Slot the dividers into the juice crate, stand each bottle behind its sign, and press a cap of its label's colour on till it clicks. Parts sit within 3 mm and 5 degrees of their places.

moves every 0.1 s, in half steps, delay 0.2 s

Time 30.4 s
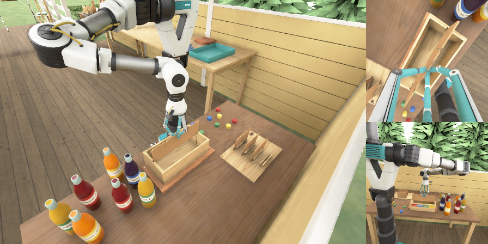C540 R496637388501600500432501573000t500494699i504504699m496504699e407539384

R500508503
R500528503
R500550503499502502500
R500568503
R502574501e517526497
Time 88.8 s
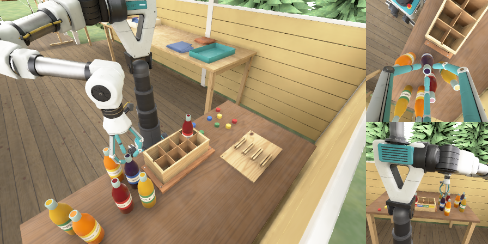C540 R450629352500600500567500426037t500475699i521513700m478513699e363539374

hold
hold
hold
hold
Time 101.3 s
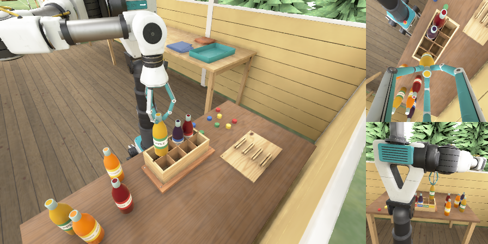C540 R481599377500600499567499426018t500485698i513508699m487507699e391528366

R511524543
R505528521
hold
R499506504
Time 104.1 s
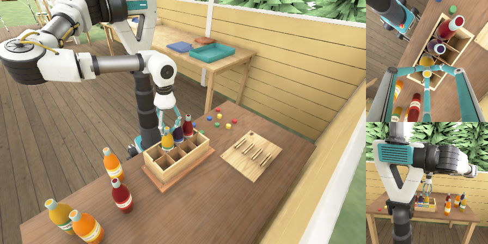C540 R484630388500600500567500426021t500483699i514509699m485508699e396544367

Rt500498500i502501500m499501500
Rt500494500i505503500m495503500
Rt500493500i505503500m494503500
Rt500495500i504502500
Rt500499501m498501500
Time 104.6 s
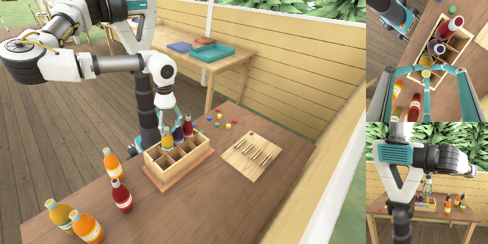C540 R484630388500600500567500426032t500476699i519511699m480511700e396544367

hold
Ri501500500
hold
R500494503
R500488503
R500470503
R499450502
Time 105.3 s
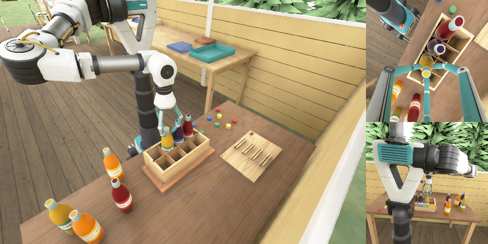C540 R484629388500600500567500426036t500475700i521512699m479512700e396544367

R497442498
R493444490
R479462467
R461478442
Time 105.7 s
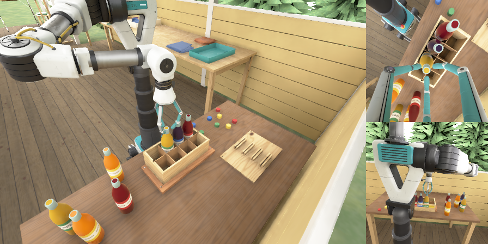C540 R484622387500600500567499426036t500475700i521512699m479512700e395540367

R444492414e431480506
R432496396
R426498384
R424496380
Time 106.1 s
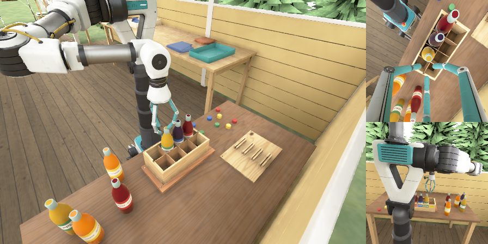C540 R477619377500600500567500426036t500475700i521512699m479512700e385537367

R424498380
R424498380
R424498380e451486513
R424498380e459486512
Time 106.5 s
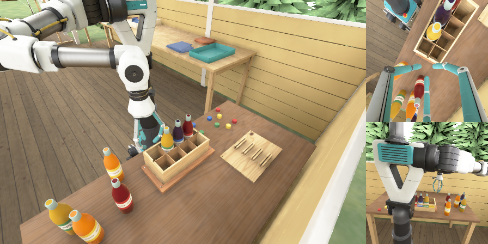C540 R465619357500600500567500426036t500475700i521512699m479512700e373535370

R426500384e467492511
R430506392e477496508
R442512413
R459516438
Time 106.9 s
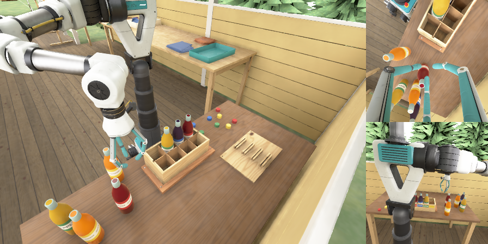C540 R453619337500600500567500426036t500475700i521512699m479512700e368533371

R478512466
R489506487
R497500498
hold
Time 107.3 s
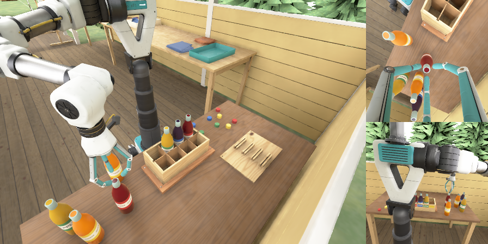C540 R446622326500600500567500426036t500475700i521512699m479512700e367534372

hold
hold
R502510504
R502524504
R500536503
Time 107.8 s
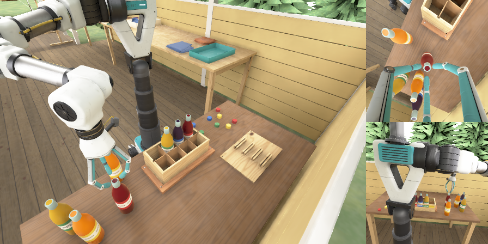C540 R446622326500600500567500426036t500475700i521512699m479512700e367534372

R500538503
R500536503
R500532503
R500520503
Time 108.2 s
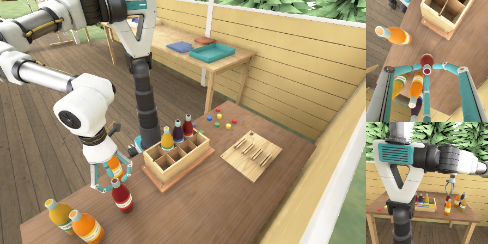C540 R446629326500600500567500426036t500475700i521512699m479512700e368537372

hold
hold
hold
hold
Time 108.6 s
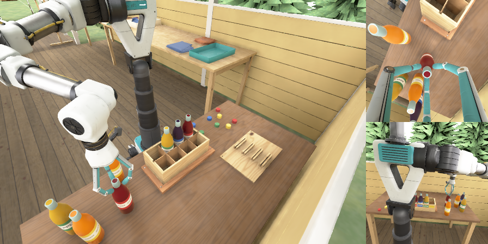C540 R446632326500600500567500426036t500475700i521512699m479512700e368538372

Rt500506500i496498500m505497500
Rt500511500i491495500m510495500
Rt500504499i496498499m505498499
Rt500509497i488493497m512493496
Rt500512495i485491494m516491493
Rt500510497i488493496m513492495
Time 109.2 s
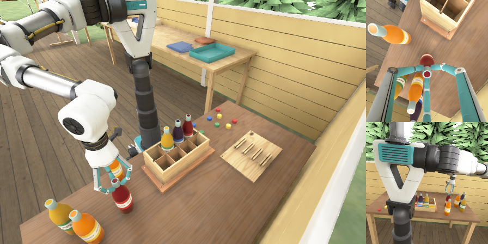C540 R446632326500600500567500426022t500483699i515509699m484509699e368538372

R502488504t500511497i487493495m515491494
R502470507t500510497
R511450513
R524426525t500512496i485491494m518490493
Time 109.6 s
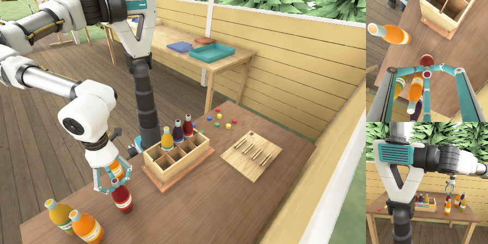C540 R446632326500600500567500426019t500485699i514508698m485508699e368538372

R539408541t500514495i483490493m520489492e508466493
R556394556t500516495i480488492m522488491
R566390566
R568390572t500515495
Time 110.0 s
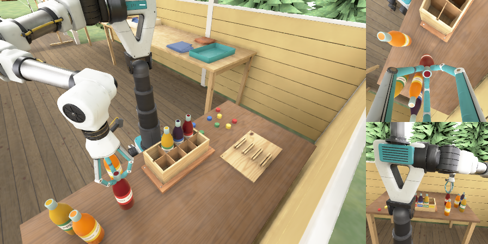C540 R450621330500600500567500426018t500485698i513508698m486508699e369533371

R573396576
R580406581
R587420588
R593436593e569476484
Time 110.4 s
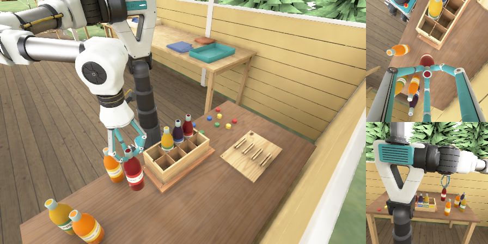C540 R461604341500600499567499426018t500485698i513508699m486508699e375528369

R597450598e576478484
R600464601e581484488
R600478603e587492489
R602488602e595496493
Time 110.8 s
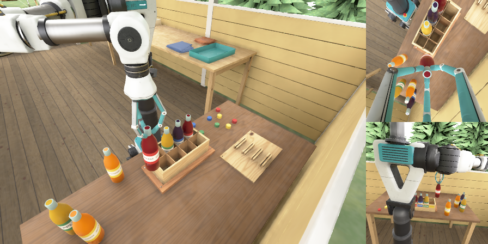C540 R477594356500600499567500426018t500485698i513508699m486508699e388524366

R603498603e601504497
R603506603e603504501
R602508602
R600512603
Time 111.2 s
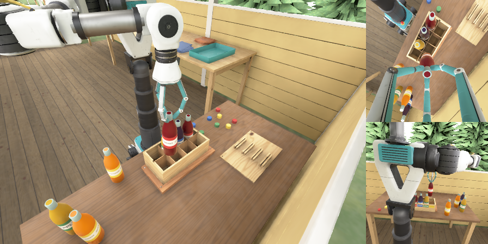C540 R493594372500600500567500426018t500485698i513508699m486508699e405524365

R599510602
R594510599
R580512584
R560514564
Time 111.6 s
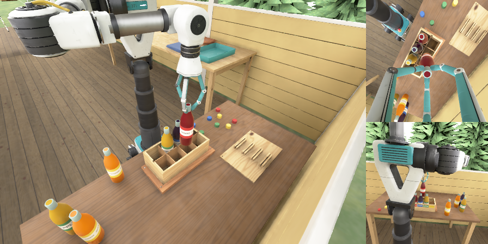C540 R510596389500600500567500426018t500485698i513508699m486508699e424526368

R538522540e542510514
R519534521
R506534509
R501522506
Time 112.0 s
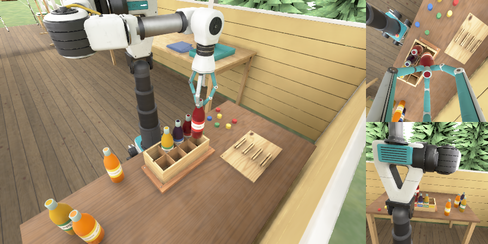C540 R520600398500600500567500426018t500485698i513508699m486508699e433528371

hold
hold
R500496503
hold
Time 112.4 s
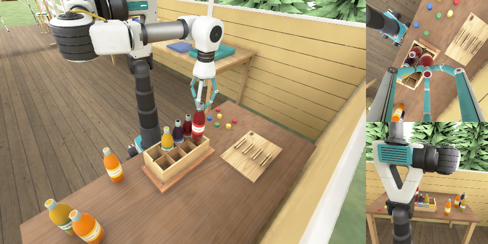C540 R520604399500600500567500426018t500485698i513508699m486508699e433530371

Ri480488491m522489491
hold
R502496504
R503500502
R503514502
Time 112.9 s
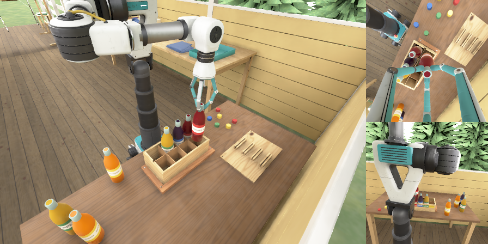C540 R520604399500600500567500426018t500485698i513508699m486508699e433530371

R503536502
R502560504
R500580503
R499586504
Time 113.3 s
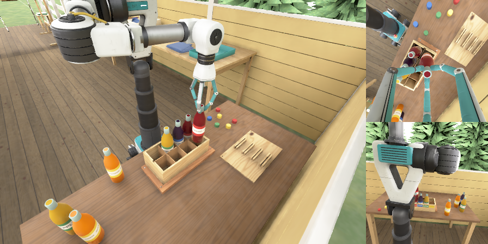C540 R521608398500600500567500426018t500485698i513508699m486508699e433533371

R499582504e500544507
R500568503e498534506
R500554503e501526506
R499536504
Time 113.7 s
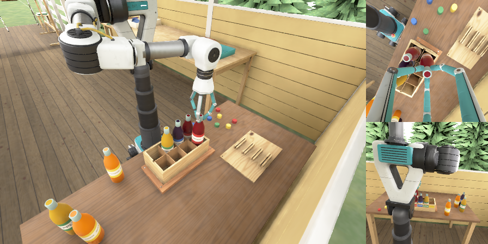C540 R521623398500600500567500426018t500485698i513508699m486508699e434541372

hold
hold
R500498503
hold
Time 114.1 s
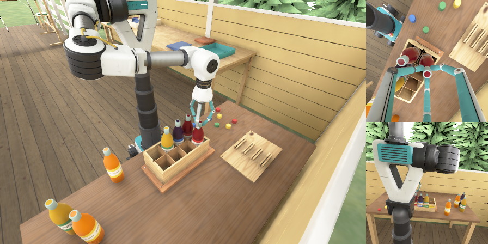C540 R521629399500600500567500426018t500485698i513508699m486508699e434543373

Rt500514495i479488490
hold
hold
R499498504t500507498i489494496m511494496
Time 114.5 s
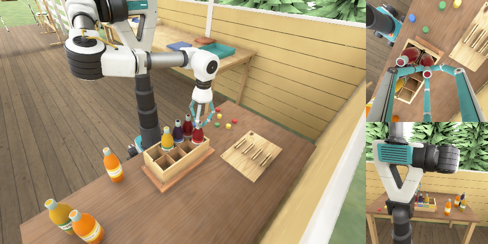C540 R521630398500600500567500426018t500485698i513508698m486508699e434543373

Rt500501500i500500501m501500500
Rt500499500i501500500m499501500
Rt500499500i502501500m499501500
Rt500498499i502501499m499501499
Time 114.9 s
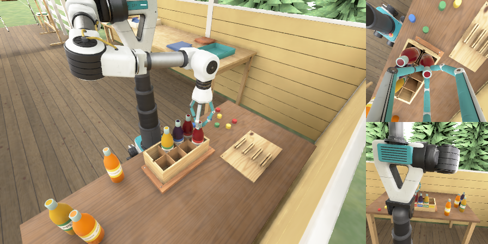C540 R521630399500600500567500426020t500484699i514509699m485509699e434543373

Rt500498500i502501500m498501500
Rt500494500i505503500m496503500
Rt500493501i505503501m496502501
hold
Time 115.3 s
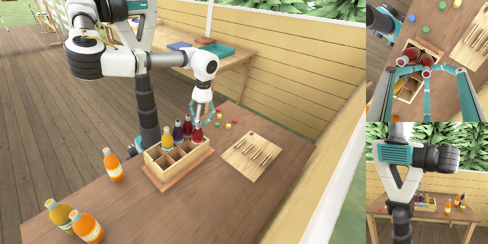C540 R521630399500600500567500426028t500480699i517510699m482511699e434543373

Rt500499500m498501500
Ri501500500
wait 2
R500494503
R500482503
R500460503
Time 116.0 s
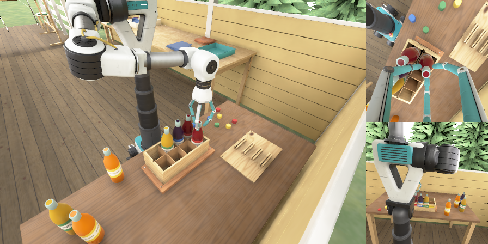C540 R521630399500600500567500426036t500475699i521512699m478512699e434543373

R499446502
R497440500
R483448490
R462464474
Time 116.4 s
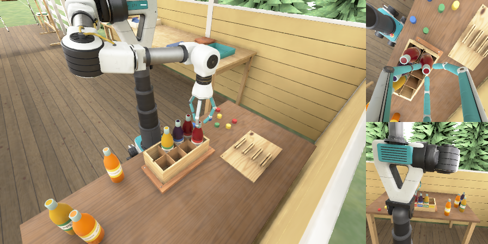C540 R521623398500600500567499426036t500475699i521512699m478512699e433540372

R437476454e431480476
R415482437e406480473
R400482427
R394484422
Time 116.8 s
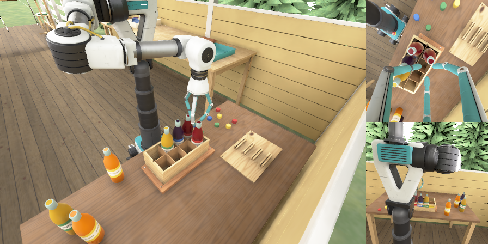C540 R512618392500600500567499426036t500475699i521512699m478512699e423536369

R390482420
R390484420
R390484420e382480498
R390486420
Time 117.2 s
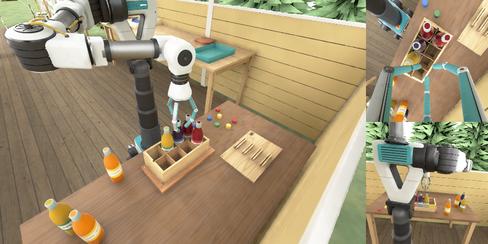C540 R494615378501600500567499426036t500475699i521512699m478512699e403534366

R390486420
R390490420
R389492418
R389494418
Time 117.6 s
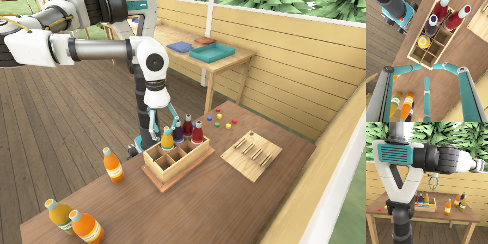C540 R476613364501600500567499426036t500475699i521512699m478512699e384532367

R389496418e409488525
R390498420e412490529
R390500420e422490529
R389502418e429494530
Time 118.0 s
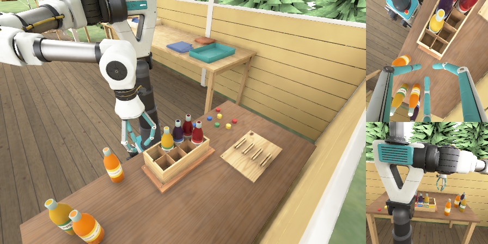C540 R460613352501600500567500426036t500475699i521512699m478512699e372531370

R389506418e433498530
R389508418e438500531
R390510420e448496527
R390510420
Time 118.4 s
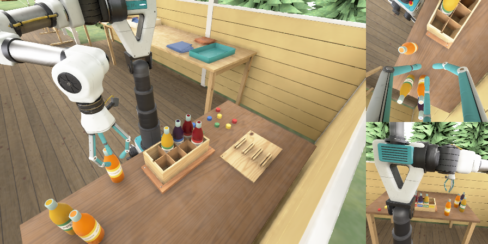C540 R439614336500600500567500426036t500475699i521512699m478513699e357529376

R390512420
R390514420
R392516421
R395518423
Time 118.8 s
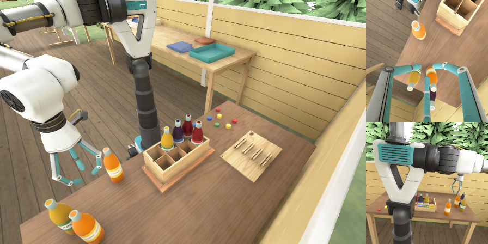C540 R423616324500600500567500426036t500475699i521512699m478513699e351529379

R407520434
R428522450
R454518469
hold
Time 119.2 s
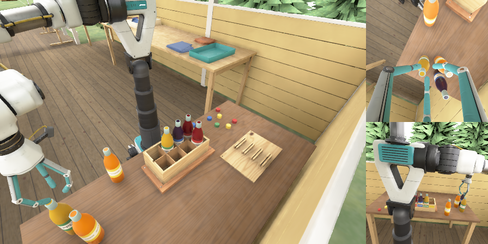C540 R405621310501600501567500426036t500475699i521512699m478513699e348530381

R492502497
R499498502
hold
hold
R502510504
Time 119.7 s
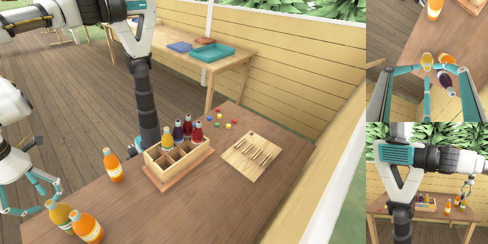C540 R402622308500600500567500426036t500475699i521512699m478513699e348531381

R502524504
R502534504
R500538503
R502536504e513506492
R499532504
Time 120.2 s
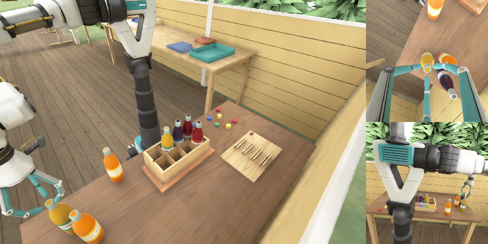C540 R402626308500600500567500426036t500475699i521512699m478513699e349532381

R500520503
hold
hold
hold
